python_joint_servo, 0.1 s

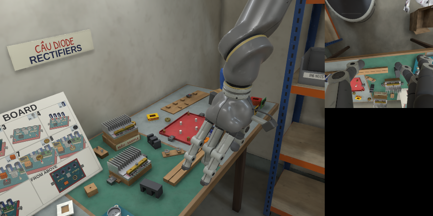R joints -26 42 22 113 -54 34 -13, 445 347 167, 14 -1 -99, 4 100 0, 86, tips 0 -53 179, 30 107 170, 0 57 181, -30 107 170. Torso joints 910. Base. Camera 149 807 570, 67 -59 -44, -69 -73 -7
arm.servo_j([-0.460, 0.725, 0.392, 1.978, -0.949, 0.595, -0.222])
arm.gripper.move(0.086)
arm.move_thumb(0.000, -0.053, 0.179)
arm.move_index(0.030, 0.107, 0.170)
arm.move_middle(0.000, 0.057, 0.181)
arm.move_ring(-0.030, 0.107, 0.170)
torso.move(0.910)
base.move(0.000, 0.000, 0.000)

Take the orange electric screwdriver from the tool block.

arm.gripper.move(0.152)
arm.move_thumb(0.000, -0.090, 0.177)
arm.move_index(0.030, 0.091, 0.178)
arm.move_middle(0.000, 0.089, 0.179)
arm.move_ring(-0.030, 0.091, 0.178)
